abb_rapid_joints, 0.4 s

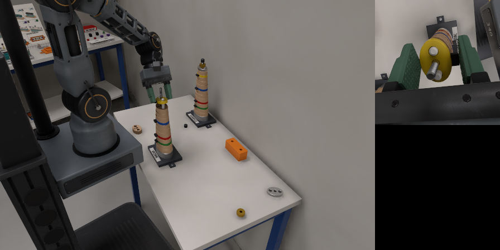R joints -9 -9 141 -33 65 -49, 295 -56 266, -12 -52 -85, -98 22 0, 49. Torso joints 476. Base. Camera -155 -781 723, 51 65 -56, 79 -62 0
MoveAbsJ [-9.1,-9.1,141.2,-32.9,65.0,-49.5], vmax, fine, tool0;
g_MoveTo 49.2;
Set_torso [475.7];
Set_base [0.0,0.0,0.0];

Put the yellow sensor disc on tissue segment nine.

MoveAbsJ [-13.5,-3.6,141.3,-38.4,67.8,-40.5], vmax, fine, tool0;
g_MoveTo 47.4;
Set_base [-0.1,0.0,0.0];
